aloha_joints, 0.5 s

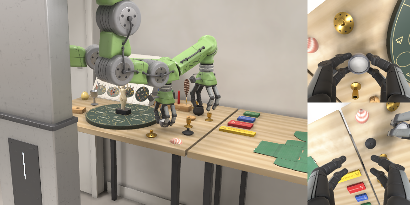R joints 19 -6 73 44 123 144 33, 506 -347 141, 0 0 -100, 34 94 0, 59, tips 18 -38 147, 18 37 147, -18 37 147, -18 -37 147. L joints -43 22 51 13 33 -104 -44, 478 -170 41, 0 0 -100, 50 87 0, 33, tips 19 25 146, 18 -25 146, -18 -24 146, -18 24 146. Torso joints 730. Base. Camera -902 -900 563, 84 48 -27, 50 -87 1
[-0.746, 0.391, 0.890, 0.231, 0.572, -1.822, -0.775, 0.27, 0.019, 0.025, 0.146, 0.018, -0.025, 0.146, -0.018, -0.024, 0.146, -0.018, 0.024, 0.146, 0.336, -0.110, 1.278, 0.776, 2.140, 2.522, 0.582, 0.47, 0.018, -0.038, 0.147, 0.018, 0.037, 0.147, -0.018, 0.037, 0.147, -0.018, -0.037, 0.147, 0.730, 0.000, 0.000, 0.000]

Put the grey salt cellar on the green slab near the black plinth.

[-0.557, 0.765, 0.535, 0.168, 0.549, -1.768, -0.940, 0.14, 0.018, 0.010, 0.141, 0.018, -0.002, 0.138, -0.018, -0.003, 0.138, -0.018, 0.002, 0.138, 0.219, 0.056, 1.057, 0.779, 2.217, 2.419, 0.776, 0.47, 0.018, -0.038, 0.147, 0.018, 0.038, 0.147, -0.018, 0.038, 0.147, -0.018, -0.038, 0.147, 0.730, 0.000, 0.000, 0.000]
